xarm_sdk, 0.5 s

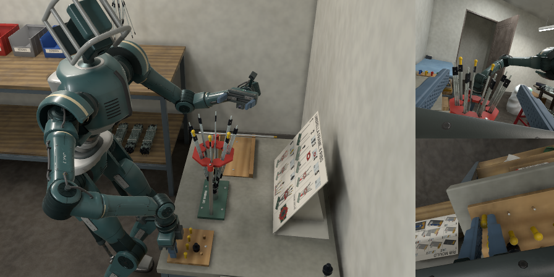R 425 -312 32, 10 2 -99, -18 98 0, 10. L 501 160 344, -14 -96 23, -99 15 1, 100. Base. Camera 828 -1162 1149, -25 78 -58, 95 30 -2
right.set_servo_cartesian([424.7, -311.7, 32.3, -179.9, 5.8, -169.5])
right.set_gripper_position(78)
left.set_servo_cartesian([500.9, 160.4, 344.1, 3.0, -76.7, 78.5])
left.set_gripper_position(773)
base.move(0.0, 0.0, 0.0)

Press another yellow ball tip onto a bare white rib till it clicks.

right.set_servo_cartesian([425.3, -295.3, 103.9, -179.5, 7.0, -169.5])
right.set_gripper_position(1)
base.move(-0.1, 0.1, 0.0)
